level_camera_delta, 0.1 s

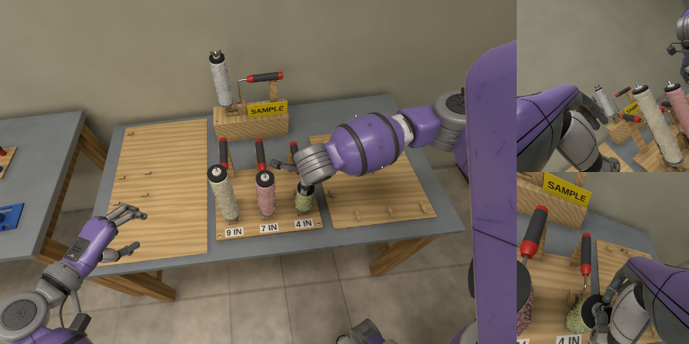R 97 662 379, -8 98 -16, 38 18 91, 7, tips 18 31 106, 18 62 108, 7 43 74, -10 40 66. L -300 549 215, 31 81 50, -20 57 -79, 51, tips 15 -14 124, 24 -80 125, 6 -79 125, -10 -40 66. Base. Camera 861, -5 84 55, 100 6 0

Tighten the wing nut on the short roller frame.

R502494501500442499499t500501500i500500500m500500499r500501499 L501499500500500500500t500500500r500500500 B500500500
